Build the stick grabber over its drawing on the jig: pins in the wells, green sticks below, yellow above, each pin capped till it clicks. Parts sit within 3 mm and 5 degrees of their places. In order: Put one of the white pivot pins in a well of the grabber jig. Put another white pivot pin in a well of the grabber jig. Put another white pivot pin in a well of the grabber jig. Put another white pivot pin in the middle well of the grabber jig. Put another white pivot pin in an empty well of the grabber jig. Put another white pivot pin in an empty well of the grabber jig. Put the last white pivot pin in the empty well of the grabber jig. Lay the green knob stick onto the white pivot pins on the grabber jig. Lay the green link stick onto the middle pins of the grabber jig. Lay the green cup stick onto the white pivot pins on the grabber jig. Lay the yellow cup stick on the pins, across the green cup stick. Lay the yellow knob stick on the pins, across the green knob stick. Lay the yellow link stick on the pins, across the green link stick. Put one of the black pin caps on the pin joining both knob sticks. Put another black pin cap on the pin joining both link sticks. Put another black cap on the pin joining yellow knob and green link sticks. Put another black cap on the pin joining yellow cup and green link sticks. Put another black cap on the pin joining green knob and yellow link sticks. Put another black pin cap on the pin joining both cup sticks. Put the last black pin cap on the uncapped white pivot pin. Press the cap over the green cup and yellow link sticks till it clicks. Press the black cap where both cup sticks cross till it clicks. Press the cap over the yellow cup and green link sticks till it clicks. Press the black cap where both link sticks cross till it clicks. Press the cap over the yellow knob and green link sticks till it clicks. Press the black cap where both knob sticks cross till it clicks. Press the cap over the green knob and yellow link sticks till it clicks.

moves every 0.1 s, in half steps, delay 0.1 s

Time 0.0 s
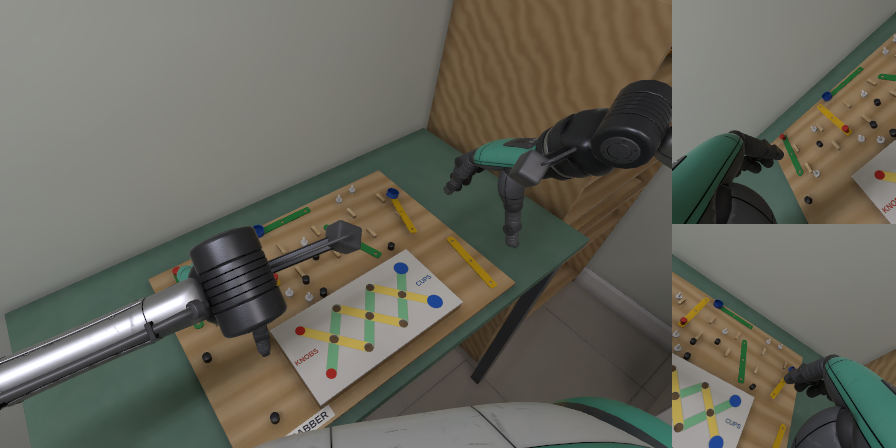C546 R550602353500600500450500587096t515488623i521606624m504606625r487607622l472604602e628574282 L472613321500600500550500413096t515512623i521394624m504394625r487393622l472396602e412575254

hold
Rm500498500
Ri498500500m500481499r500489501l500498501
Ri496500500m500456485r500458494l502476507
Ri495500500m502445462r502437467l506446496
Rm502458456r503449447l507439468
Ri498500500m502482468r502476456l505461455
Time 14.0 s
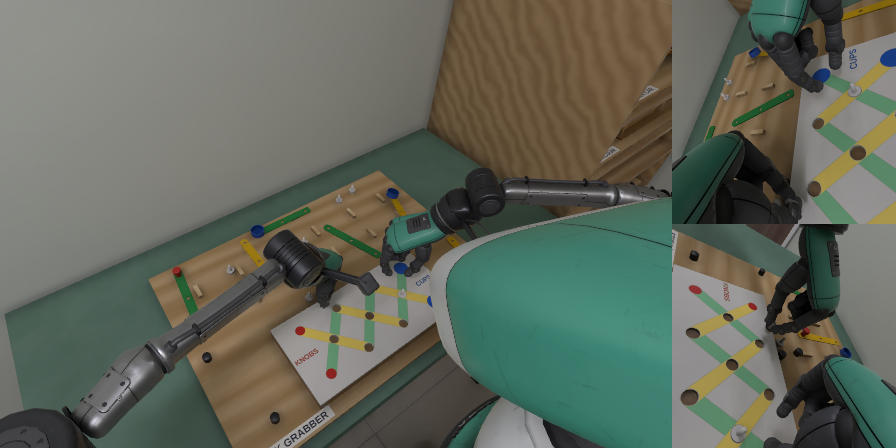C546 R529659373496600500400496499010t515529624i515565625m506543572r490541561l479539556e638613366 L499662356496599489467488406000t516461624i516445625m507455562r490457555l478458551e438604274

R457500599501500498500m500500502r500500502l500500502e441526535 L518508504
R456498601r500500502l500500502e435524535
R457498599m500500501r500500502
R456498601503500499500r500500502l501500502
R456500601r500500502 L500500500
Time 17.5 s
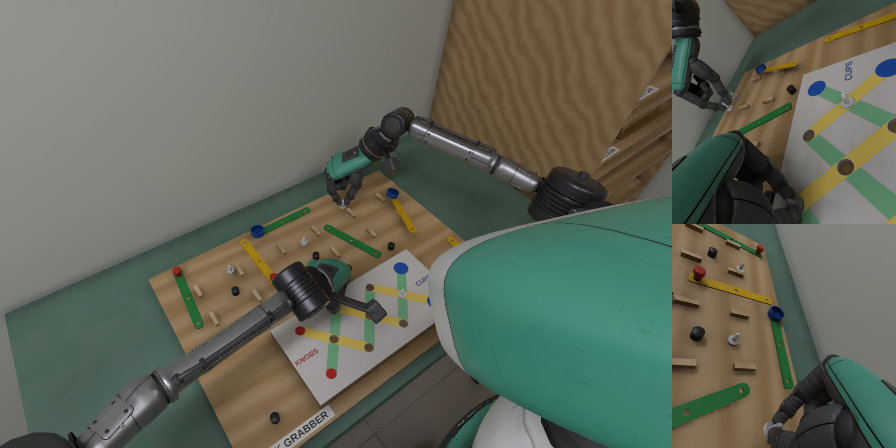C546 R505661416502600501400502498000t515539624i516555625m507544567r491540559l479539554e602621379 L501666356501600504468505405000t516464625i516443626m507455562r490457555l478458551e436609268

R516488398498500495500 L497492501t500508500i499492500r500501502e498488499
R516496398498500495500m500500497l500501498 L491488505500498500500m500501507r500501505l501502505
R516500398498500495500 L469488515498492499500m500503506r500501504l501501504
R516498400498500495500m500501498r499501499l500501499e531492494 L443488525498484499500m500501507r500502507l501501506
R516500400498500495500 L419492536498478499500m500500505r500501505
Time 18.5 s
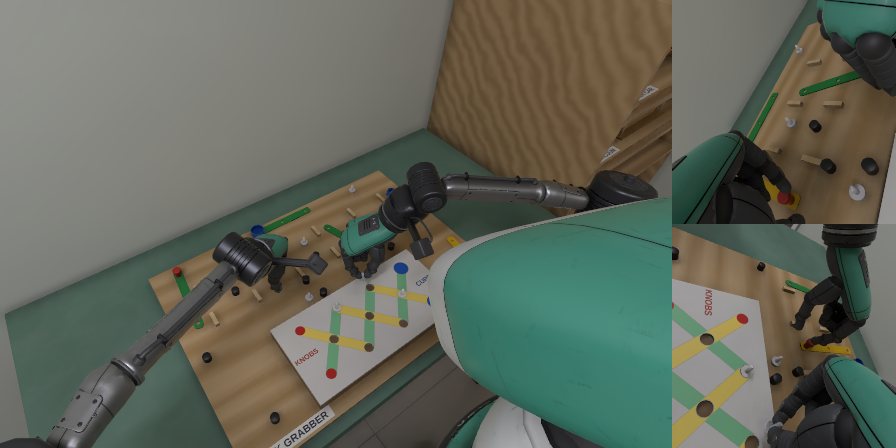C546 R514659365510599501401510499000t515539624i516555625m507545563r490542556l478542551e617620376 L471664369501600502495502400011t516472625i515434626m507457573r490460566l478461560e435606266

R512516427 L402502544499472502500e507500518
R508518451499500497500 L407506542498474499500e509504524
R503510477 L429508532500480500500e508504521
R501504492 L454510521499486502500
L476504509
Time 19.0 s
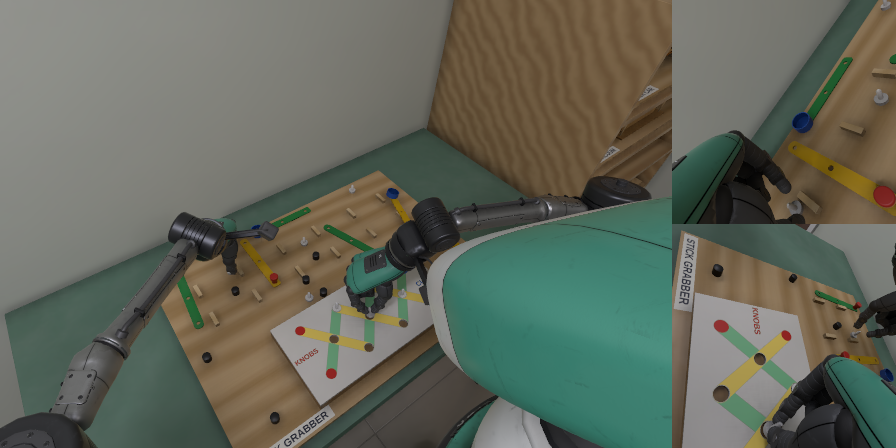C546 R516663351512599501401512499000t516539624i516555625m507545563r490542556l478542551e616623375 L448665379501600500517500401011t516472625i515434626m507457574r490460566l478461560e437606272

L492500503
hold
hold
hold
R499506502 L502514501502498501500t499497500i500504500
R499510502498498499500 L502526501t499494500i500506500
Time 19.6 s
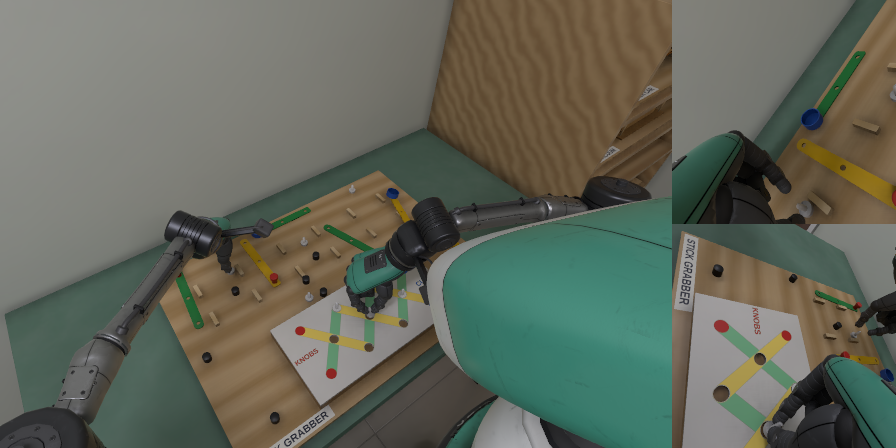C546 R516663351512599501401512499000t516539624i516555625m507545563r490542556l478542551e616623375 L446665380500600500519500402011t516471625i515434626m507457574r490460566l478461560e437607273

R499510502 L503526499i500506500
L500516500t500494500i501506500
R500504500500500504500 L500508500t500495500i501506500
R501504498500500511500 Lt500495500i501506500
R504504500501500522500 Lt500495500i501506500
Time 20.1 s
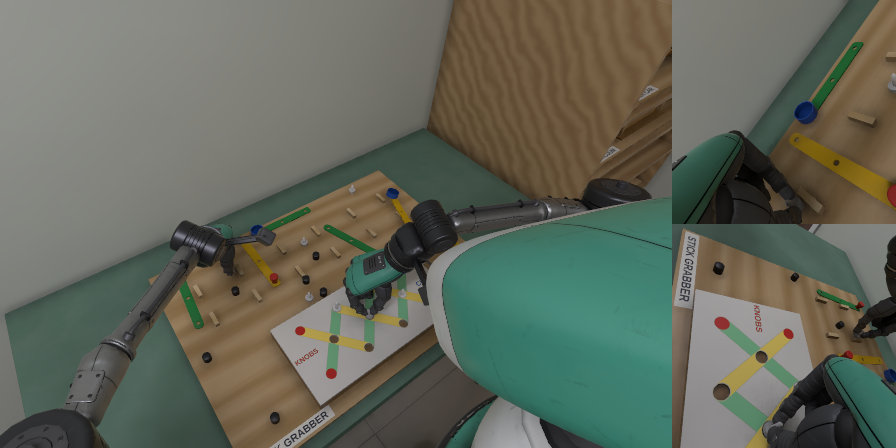C546 R516665352510599500401510498000t516539624i516555625m507545563r490542556l478542551e617624375 L446670380500600501520501402000t515463625i516443626m507457574r490460566l478461560e438609273

R509504500501500529500 Lt500497499i500503499
R509502500499500522500 Lt501493497i501507497m500500499r500500499l501500499
Lt502489496i502511496m500500497r500500497l501500497
Lt501488495i502512495
Lt501488496m500500497r500500497
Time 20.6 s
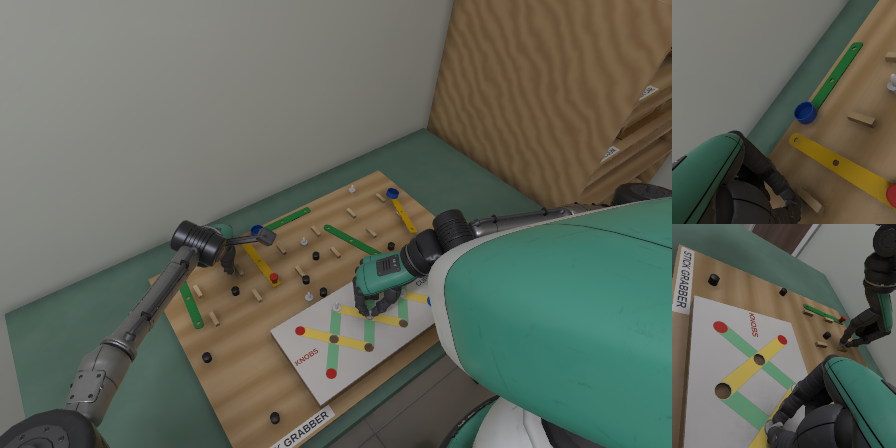C546 R517666351494600500400494498000t516539624i517555625m507545563r490542556l478542551e627622371 L446670380500600501520501402000t515461624i517446626m507457571r490460563l479461557e438609273

R500500500t502508498i501491497r500501500 Lm500500497r500500497l501500498
Rt500503499i500497499r500501500 Li502512496m500500497l501499498
R500502500t500499500i500501500r500499500 Lm500500497r500500497l501499498
Rt500499500i500501500r500499500 L500490500m500500497r500499497l500500498
Rt500498500i500502500 L503478499
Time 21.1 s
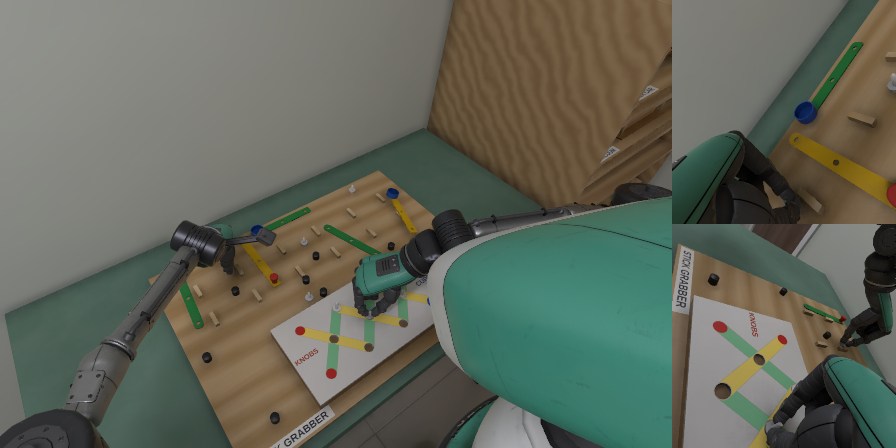C546 R517666351495600500400495498000t516538624i516556626m507545563r490542556l478542551e627623371 L446670380500600501520501402000t514461624i516446626m507457567r490460560l479460554e438609273

R500498500t500498500i500502500 L510460493500504500500t502489496m500500497r500499497l500500498
R500496500t500494500i500506500m500500502r500500501l500499501 L522448484498508499500
R501488498t500490500i499508500m500499505r500499502l500499503 L548454466496514498500e490474478
R500480500t500493500m500499504r500499506l500499503 L571470448496520500500m500499498r500499499l500499499
R494478508m500499507r500499504l501499506 L586486437494524499500
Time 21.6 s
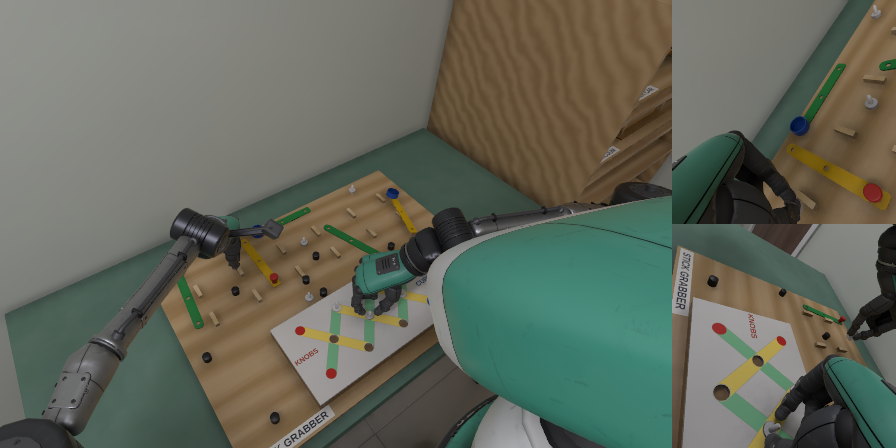C546 R517665351495600500400495498008t516531624i516563626m507544566r490541557l478541552e627622371 L454660375500600499512499401000t514462624i516446626m507456564r490459557l479460552e436605270

R488480519l501500504 L591496433494524499500
R471488542501500498500m500500505r500500502l500500502 L593500432494526499500t503488496r499499499l500499499e493494477
R457494564l500500502e457504518 L593500432492526499500e497492481
R447498575501500498500m499500502r500500502e448504519 L592500434491526500500e498494490
R443500580501500498500r500500502 L592502434493526501500e500496496
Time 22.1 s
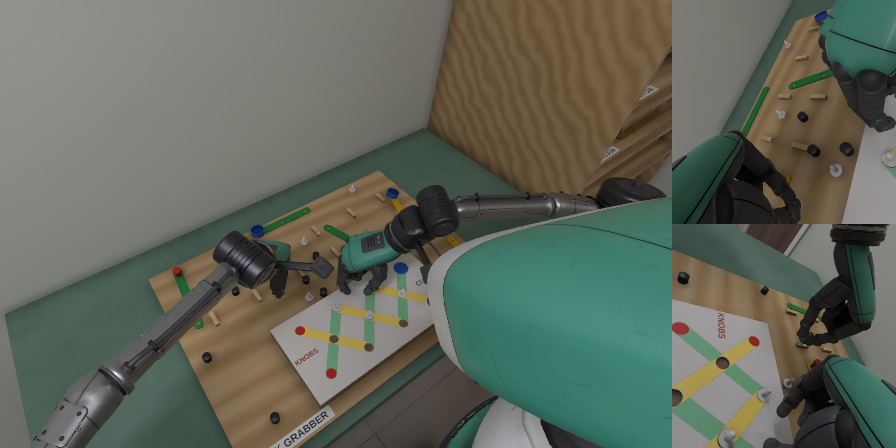C546 R509661362496600500400496498011t515528624i515566626m507543573r490541562l478540557e621622374 L477659358499600494490494401000t515462624i516446626m507455563r490458556l478458551e434603263

R443500580r500500502l500500501 L593510432494526499500
R444500583501500498500r500500502 L587514436494526499500
R444500583r500500502 L567518451494520499500
R442500582501502498500l501499501 L545518467496512500500
R443506580501502498500 L522512484498506499500
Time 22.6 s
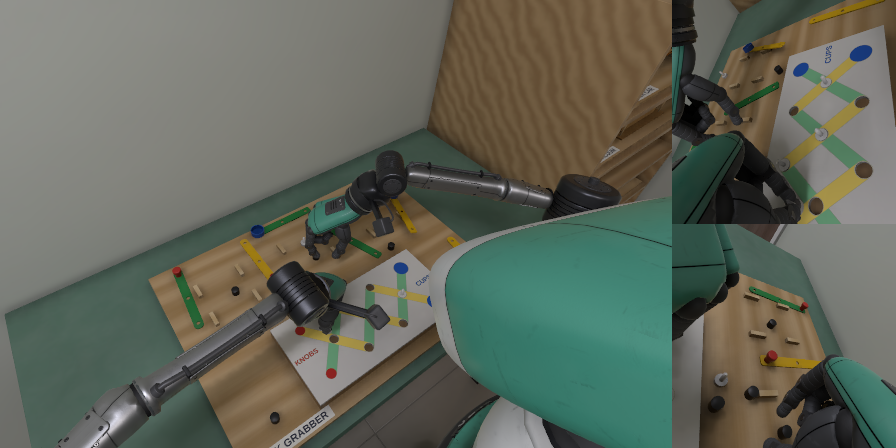C546 R493661385499600499400498498011t515528624i515566626m506543574r490541566l478540559e601624378 L499663342496599490469489406000t515462624i516446626m507455563r490458556l478458551e434604263

R447514577501500498500
R459518558503500499500
R474516539
R489510519
hold
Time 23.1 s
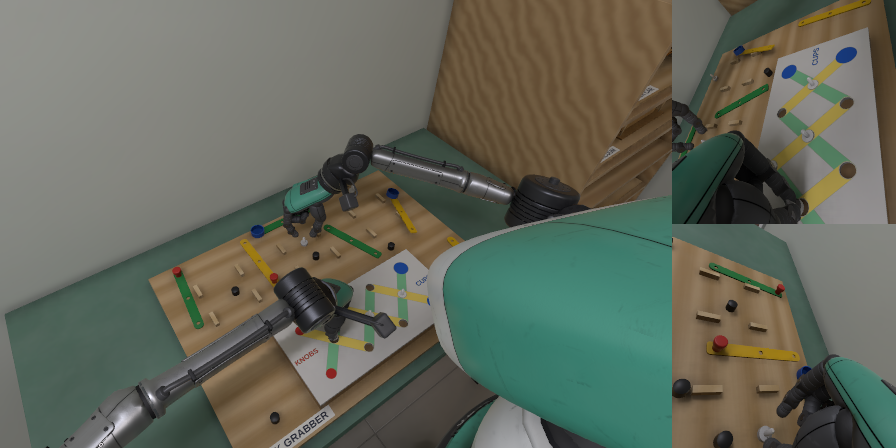C546 R483665398500600500400500497011t515528624i515566626m506543574r490541566l479539560e589625378 L500663341496599490468489406000t515462624i516446626m507455563r490458556l478458551e434605263

R500500500
hold
R500502500t500502500i500496500 L501500498
R500512500t499504500i500494500 L503504499
R500522500i500494500 L503508499497502501500
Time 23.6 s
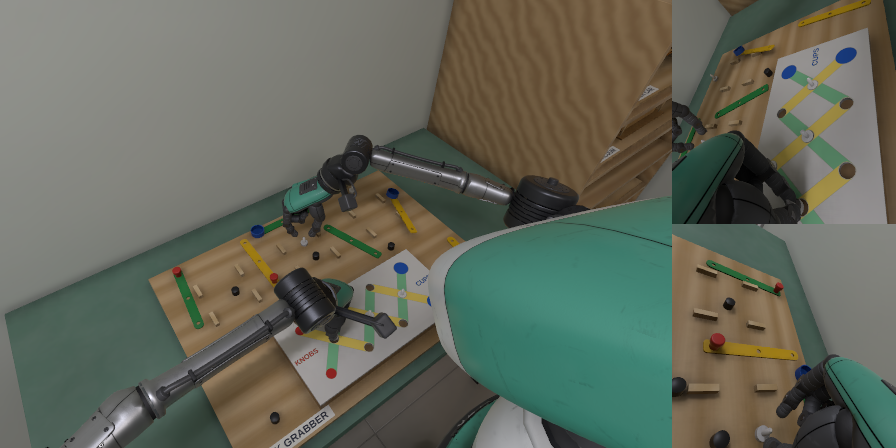C546 R483666399500600500400500498008t515530624i515563626m506543574r490541566l479539560e588625378 L500664341496599490468489406000t515462624i516446626m507455563r490458556l478458551e434605263

R500524500t500504500i501494500 L503510499
R500518500t500504500i501494500e500500500 L500506500500500500500e499496502
Rt500504500i501494500 L500504500505500498500
R501500498t500504500i500494499 L500502500511500496500
Rt500504500i500495499 L499504493520500494500
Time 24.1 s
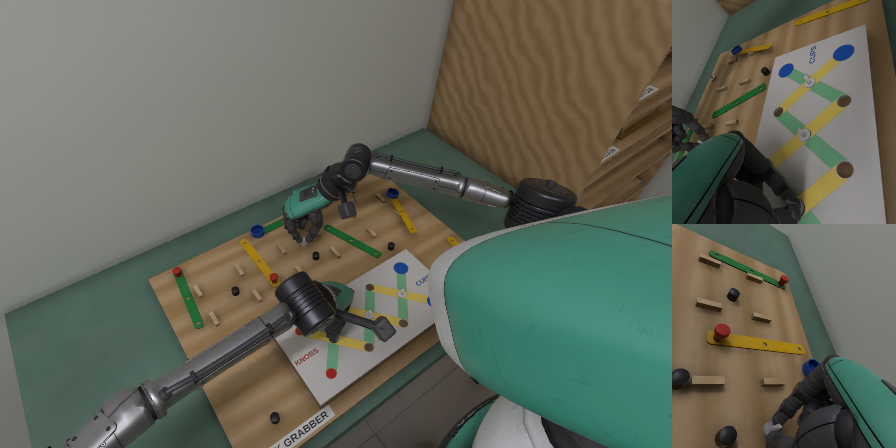C546 R483670399500600500400500498000t515535624i516554626m506543574r490541566l479539560e588626378 L501666341497600492467492406000t515462624i516446626m507455563r490458556l478458551e434605262

Rt500501499i500497499 L495504491528500491500
R500500500t501506498i501493498m500500499r500500499l500500499 L497502492520500494500
Rt501510497i502489496m501500497r500500497l500500497
Rt501512496i502488495l501500497
Rm500500497r500500497
